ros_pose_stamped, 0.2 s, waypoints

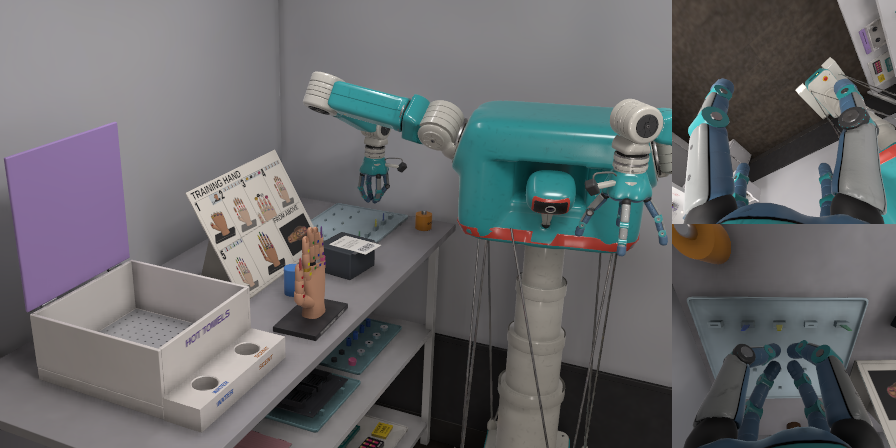R -247 -507 108, 2 -2 -100, 58 -82 2, 15, tips 0 -14 123, 14 0 123, 0 14 124, -14 0 123. L 488 148 349, 0 0 -100, 0 -100 0, 126, tips 0 73 123, 73 0 123, 0 -73 123, -73 0 123. Base. Camera 2011 64 921, -89 -27 -36, -29 96 0
right_pose: {position: {x: -0.2469, y: -0.5067, z: 0.1076}, orientation: {x: 0.953, y: 0.303, z: 0.007, w: 0.010}}
right_gripper: {position: 0.0151}
right_thumb: {thumb_x: 0.0000, thumb_y: -0.0143, thumb_z: 0.1234}
right_index: {index_x: 0.0139, index_y: 0.0000, index_z: 0.1230}
right_middle: {middle_x: 0.0000, middle_y: 0.0142, middle_z: 0.1236}
right_ring: {ring_x: -0.0145, ring_y: 0.0000, ring_z: 0.1230}
left_pose: {position: {x: 0.4878, y: 0.1477, z: 0.3486}, orientation: {x: 1.000, y: 0.000, z: -0.001, w: 0.000}}
left_gripper: {position: 0.1261}
left_thumb: {thumb_x: 0.0000, thumb_y: 0.0727, thumb_z: 0.1231}
left_index: {index_x: 0.0728, index_y: 0.0000, index_z: 0.1231}
left_middle: {middle_x: 0.0000, middle_y: -0.0728, middle_z: 0.1231}
left_ring: {ring_x: -0.0728, ring_y: 0.0000, ring_z: 0.1231}
base: {forward: 0.0000, left: 0.0000, turn_left: 0.000}

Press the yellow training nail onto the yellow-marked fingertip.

right_pose: {position: {x: -0.2553, y: -0.4989, z: 0.0827}, orientation: {x: 0.953, y: 0.302, z: 0.006, w: 0.009}}
right_gripper: {position: 0.0150}
right_index: {index_x: 0.0138, index_y: 0.0000, index_z: 0.1230}
right_middle: {middle_x: 0.0000, middle_y: 0.0141, middle_z: 0.1237}
right_ring: {ring_x: -0.0146, ring_y: 0.0000, ring_z: 0.1230}
